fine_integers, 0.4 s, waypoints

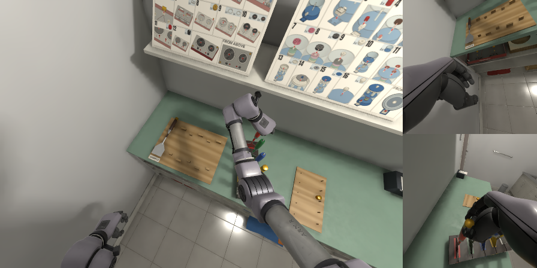R 553 -350 323, 25 -23 -94, -67 -74 0, 19, tips 15 29 124, 22 62 125, 5 65 125, -12 43 56, -28 40 51. L 195 337 214, -21 0 -98, -98 4 21, 26, tips 15 -26 124, 22 -68 126, 5 -68 126, -11 -40 66, -27 -38 59. Base. Camera 222 -7 993, 44 -5 -90, -11 -99 0
55323,-35037,32275,27731,-10747,4851,1885,1454,2943,12384,2180,6206,12489,500,6451,12460,-1175,4268,5604,-2771,3999,5117,19486,33703,21362,20655,-21450,-2151,2647,1460,-2619,12408,2231,-6761,12560,500,-6770,12560,-1129,-3982,6560,-2709,-3782,5919,0,0,0

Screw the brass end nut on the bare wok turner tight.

55231,-35018,32194,29226,-7268,5126,2424,1444,2597,12392,2189,6606,12515,500,6854,12479,-1171,4126,5600,-2762,3859,5108,19483,33683,21365,20655,-21450,-2153,2667,1458,-2609,12410,2255,-6764,12559,500,-6776,12557,-1150,-3986,6515,-2743,-3793,5858,-1,0,0
